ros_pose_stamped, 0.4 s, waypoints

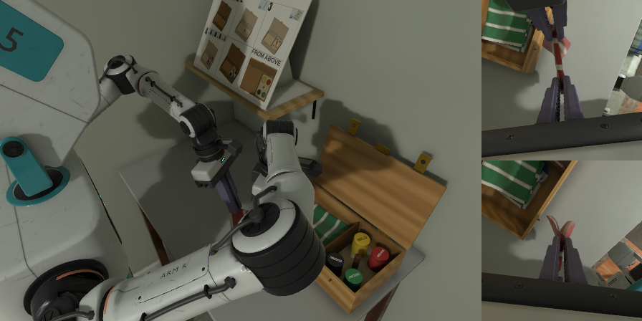R 471 -132 193, -4 8 -100, -87 -48 -1, 9. L 426 -51 193, 14 -25 -96, -88 -48 0, 7. Base. Camera 143 -538 818, 41 65 -64, 82 -58 -5
right_pose: {position: {x: 0.4705, y: -0.1323, z: 0.1931}, orientation: {x: -0.861, y: 0.507, z: 0.038, w: 0.025}}
right_gripper: {position: 0.0087}
left_pose: {position: {x: 0.4256, y: -0.0510, z: 0.1926}, orientation: {x: 0.851, y: -0.505, z: 0.125, w: 0.074}}
left_gripper: {position: 0.0073}
base: {forward: 0.0000, left: 0.0000, turn_left: 0.000}

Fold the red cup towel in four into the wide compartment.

right_pose: {position: {x: 0.4679, y: -0.1641, z: 0.2028}, orientation: {x: -0.788, y: 0.614, z: 0.035, w: 0.027}}
right_gripper: {position: 0.0082}
left_pose: {position: {x: 0.4446, y: -0.0750, z: 0.2020}, orientation: {x: 0.782, y: -0.606, z: 0.116, w: 0.090}}
left_gripper: {position: 0.0045}
